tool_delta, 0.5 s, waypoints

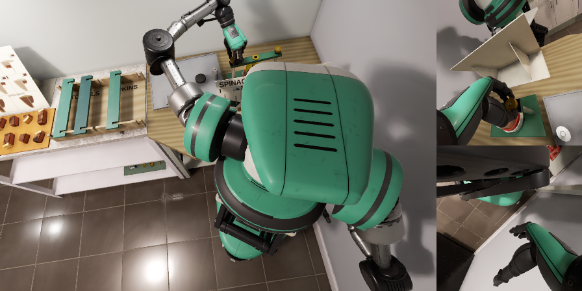R 350 994 108, 24 46 -86, -3 89 46, 96, tips 15 -12 123, 21 106 124, 4 106 125, -13 107 122, -28 104 102. L 7 746 729, 2 100 0, -52 1 86, 20, tips 17 -29 124, 24 -65 125, 5 -63 124, -11 -43 56, -22 -42 51. Base. Camera 1778, -7 91 40, 100 8 0

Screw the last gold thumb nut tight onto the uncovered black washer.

R501500500 L503500500499501515485t492475491i498517494m501507497r500500500l500500500 B500500500
